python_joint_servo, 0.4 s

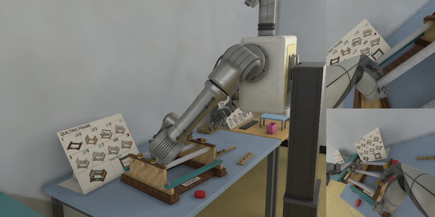R joints -20 75 -13 121 115 -33 19, 371 -334 245, -22 86 -46, 94 6 -34, 61, tips 12 12 134, 26 90 135, 7 90 135, -11 44 71. L joints 35 25 -72 103 6 -72 69, 547 -5 147, 0 0 -100, -96 28 0, 36, tips 14 -24 134, 26 -77 135, 7 -77 135, -11 -44 71. Torso joints 930. Base. Camera -211 1291 739, 48 -85 -22, -87 -49 -3
right.servo_j([-0.342, 1.305, -0.219, 2.107, 2.015, -0.578, 0.339])
right.gripper.move(0.061)
right.move_thumb(0.012, 0.012, 0.134)
right.move_index(0.026, 0.090, 0.135)
right.move_middle(0.007, 0.090, 0.135)
right.move_ring(-0.011, 0.044, 0.071)
left.servo_j([0.608, 0.441, -1.258, 1.801, 0.100, -1.255, 1.209])
left.gripper.move(0.036)
left.move_thumb(0.014, -0.024, 0.134)
left.move_index(0.026, -0.077, 0.135)
left.move_middle(0.007, -0.077, 0.135)
left.move_ring(-0.011, -0.044, 0.071)
torso.move(0.930)
base.move(0.000, 0.000, 0.000)

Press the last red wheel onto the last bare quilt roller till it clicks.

right.servo_j([-0.227, 1.329, -0.468, 2.293, 1.566, -0.500, 0.495])
right.gripper.move(0.062)
right.move_index(0.026, 0.091, 0.135)
right.move_middle(0.007, 0.089, 0.135)
right.move_ring(-0.011, 0.043, 0.071)
left.servo_j([0.607, 0.440, -1.259, 1.799, 0.098, -1.254, 1.209])
left.move_index(0.026, -0.077, 0.136)
